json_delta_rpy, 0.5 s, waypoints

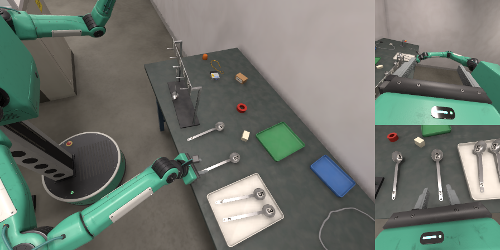R 697 -537 75, 77 1 -64, 5 -100 6, 45. L 574 71 500, -20 -98 -7, -97 20 11, 110. Base. Camera 500 -713 773, 27 47 -84, 92 -38 8

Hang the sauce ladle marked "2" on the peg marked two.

{"right": {"position": {"x": 17.5, "y": -10.7, "z": -43.1}, "rotation": {"roll": 3.0, "pitch": -0.2, "yaw": -2.8}}, "left": {"position": {"x": 0.4, "y": 0.1, "z": -0.2}, "rotation": {"roll": -0.1, "pitch": 0.0, "yaw": 0.0}}}
